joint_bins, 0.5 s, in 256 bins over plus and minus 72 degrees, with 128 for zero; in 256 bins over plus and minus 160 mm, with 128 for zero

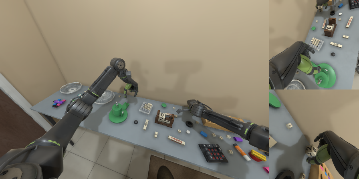R joints 80 32 -105 70 24 -47 61, 696 -240 59, 31 -38 -87, 95 19 25, 44, tips 15 6 125, 15 87 125, 7 43 74, -10 40 66, -21 40 59. L joints 65 29 -34 82 66 -104 -5, 538 206 210, -27 7 -96, -70 66 25, 37, tips 15 -11 124, 15 -82 126, 6 -44 74, -10 -40 66, -21 -39 60. Torso joints 394. Base. Head 17 36. Camera 107 48 600, 77 23 -59, 30 -95 1

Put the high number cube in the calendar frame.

122 123 129 108 129 144 124 90 128 132 128 128 120 128 128 128 128 128 128 128 128 128 128 128 128 128 128 128 128 128 98 128 128 128 128 128 128 128 128 128 128 128 128 128 128 128 128 128 128 128 128 128
